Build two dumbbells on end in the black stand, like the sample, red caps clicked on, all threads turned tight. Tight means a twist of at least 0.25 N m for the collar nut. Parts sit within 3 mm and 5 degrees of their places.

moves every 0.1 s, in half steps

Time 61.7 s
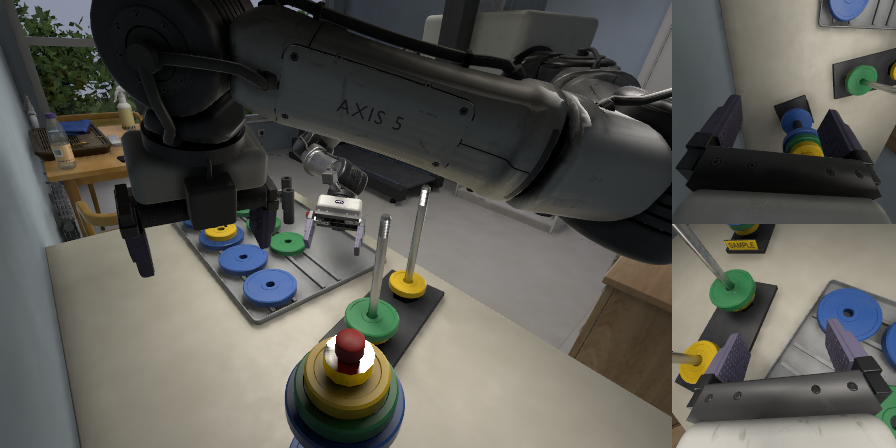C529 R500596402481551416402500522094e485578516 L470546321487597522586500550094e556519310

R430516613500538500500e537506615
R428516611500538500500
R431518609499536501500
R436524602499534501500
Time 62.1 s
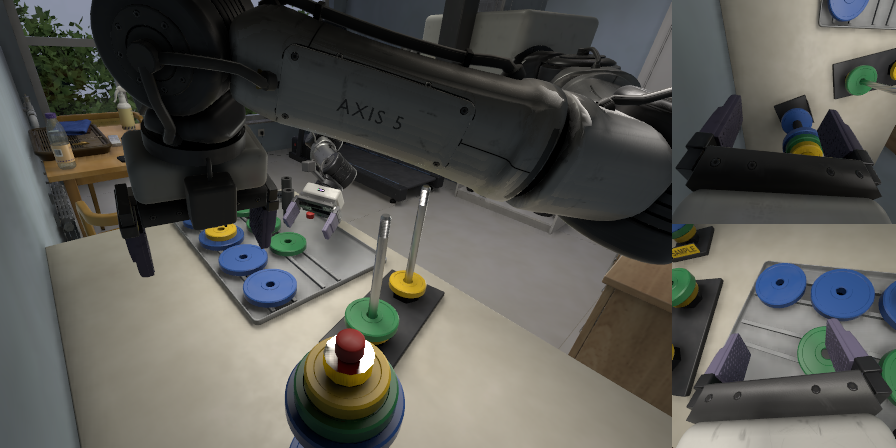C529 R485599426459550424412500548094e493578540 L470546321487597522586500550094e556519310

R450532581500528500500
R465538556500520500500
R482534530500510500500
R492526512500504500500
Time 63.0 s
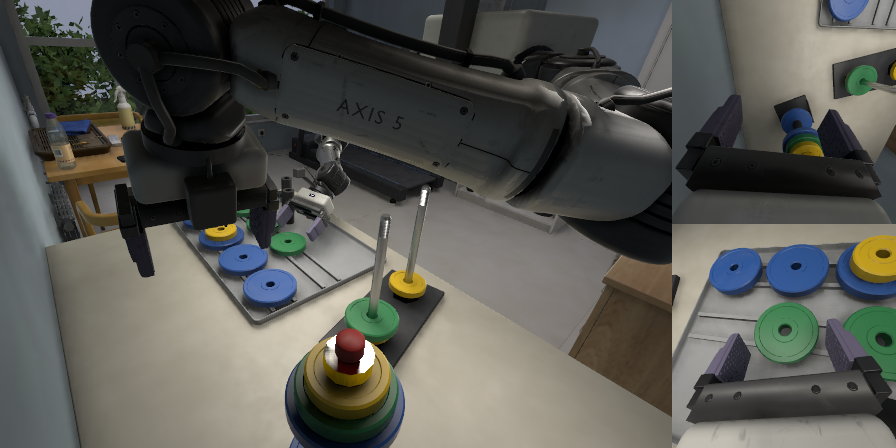C529 R478608437450550430419500558094e501577551 L470546321487597522586500550094e556519310

R500512497
R499514496
R497514494
R493510490
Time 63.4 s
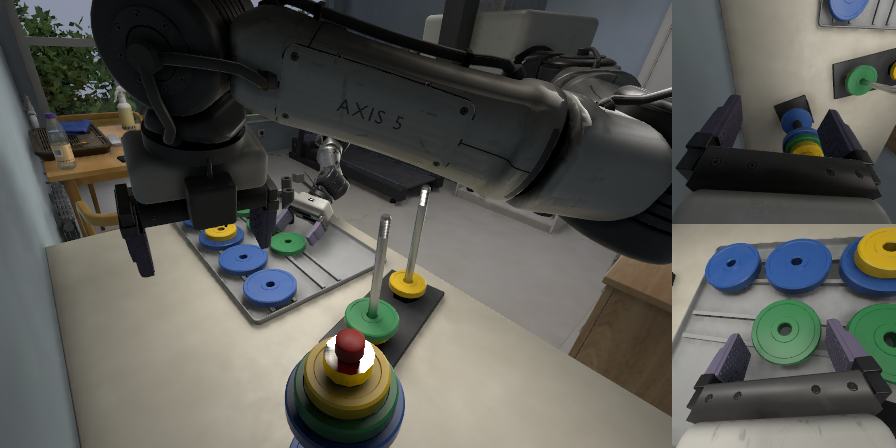C529 R478611436450550430419500558094e501579550 L470546321487597522586500550094e556519310

R488506484
R485504481
R487502480
R489504485
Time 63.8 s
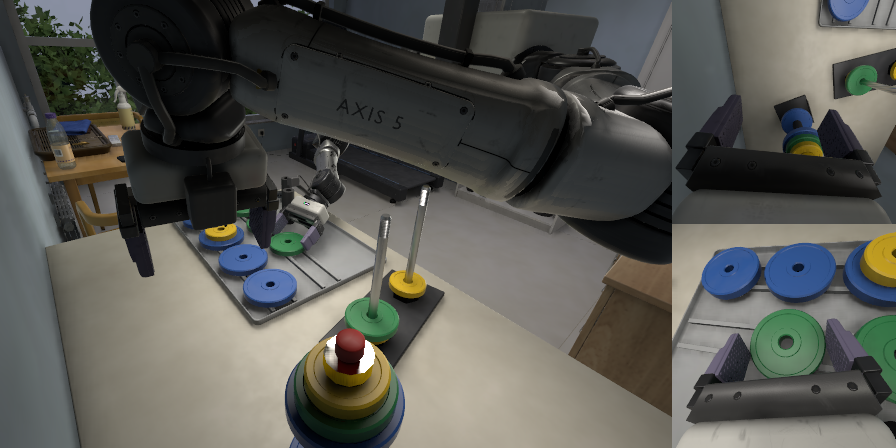C529 R475612432450550430419500558094e499580546 L470546321487597522586500550094e556519310

R492506491
R495506494
R497506494
hold
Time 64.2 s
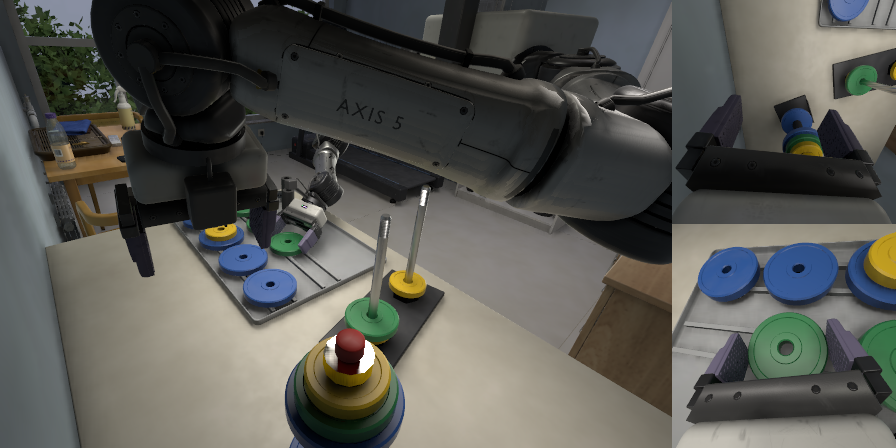C529 R474613431450550430419500558094e499580545 L470546321487597522586500550094e556519310

R500502500
R500500503500500503460
R499500501500500503460
R500500500500500500460
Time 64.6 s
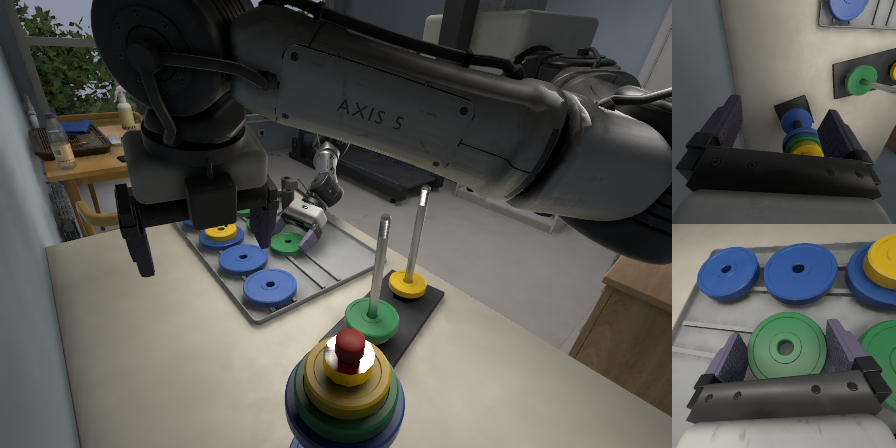C529 R474613431449550430419499558091e499581545 L470546321487597522586500550094e556519310

hold
R501500499500500500490
R501500499500500500490
R501500499500500500490
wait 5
R500486500
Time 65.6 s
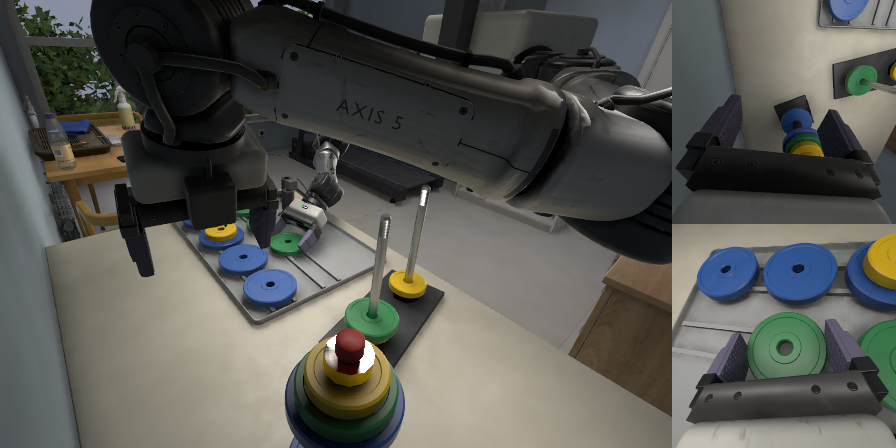C529 R474613431449550430419499559091e499581545 L470546321487597522586500550094e556519310

R501468499
R503440492500496500500
R508418482500488500500
R519404458499478501500
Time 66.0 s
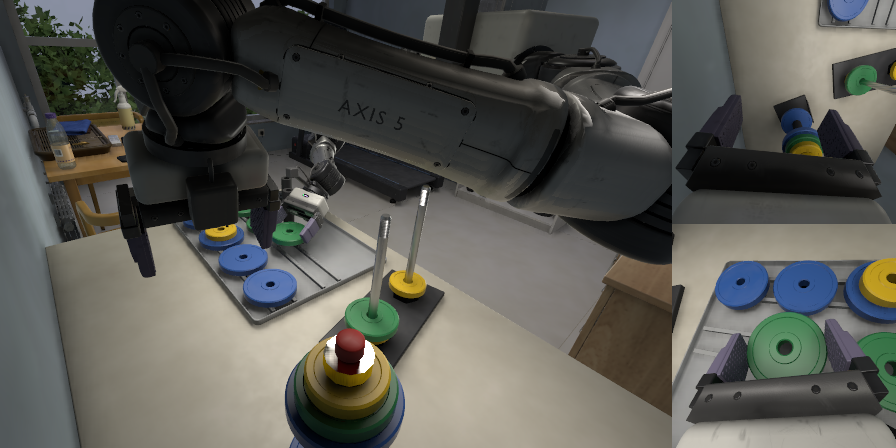C529 R475603429452551428417499555091e494576544 L470546321487597522586500550094e556519310

R533404435497472500500e446470452
R543408417497468500500e444474429
R549414412499466501500
R554416413499466501500
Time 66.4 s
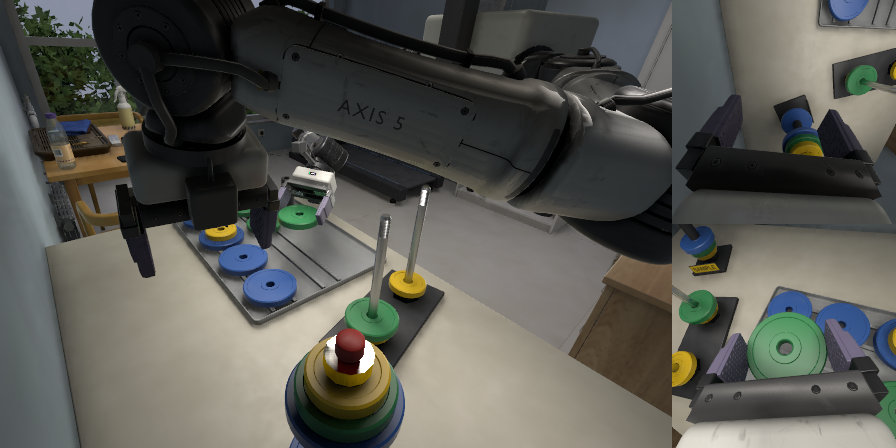C529 R484584413470550419406500535090e481570530 L470546321487597522586500550094e556519310

R558418418500466500500
R567418425500466500500
R574414433499466501500
R583414449497466500500e473454417
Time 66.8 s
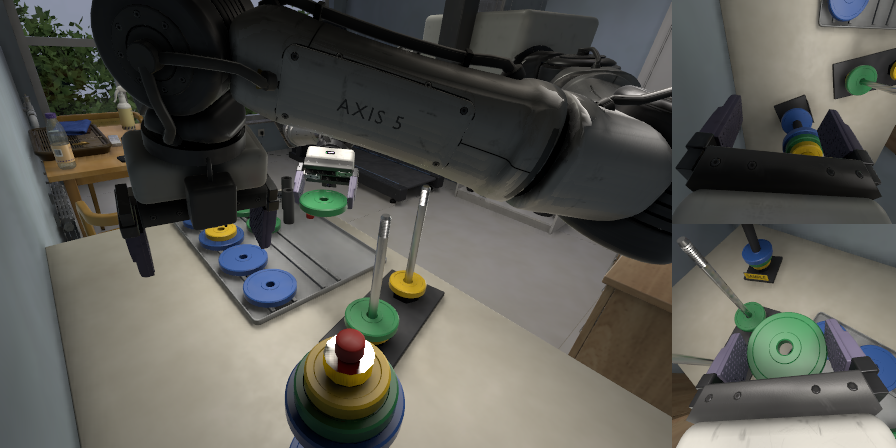C529 R499566396492550414400499509090e471559510 L470546321487597522586500550094e556519310

R591416460499466499500
R597418473500468500500
R601420483499468501500
R599428493497468500500e493456433
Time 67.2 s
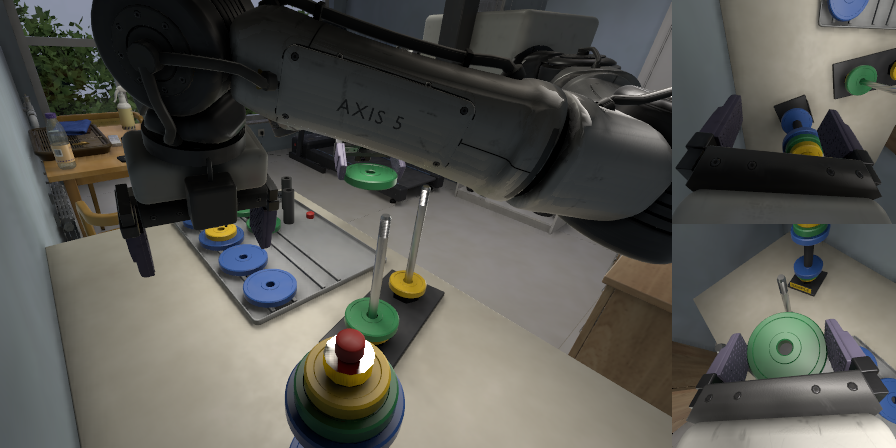C529 R520549390513550415401499484090e466547493 L470546321487597522586500550094e556519310

R598442497499470499500
R586466497500476500500
R571490498500480500500
R551518499499484499500
